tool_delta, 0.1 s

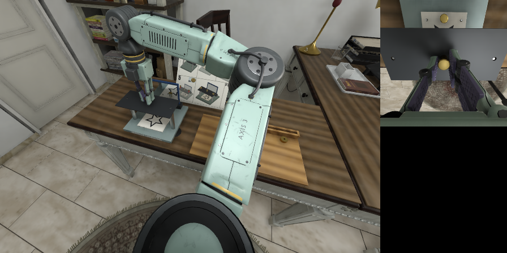R -174 349 458, 0 100 0, 95 0 -30, 20. Base. Camera 518, 0 75 66, 100 0 0

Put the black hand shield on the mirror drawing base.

R500500513500500500480
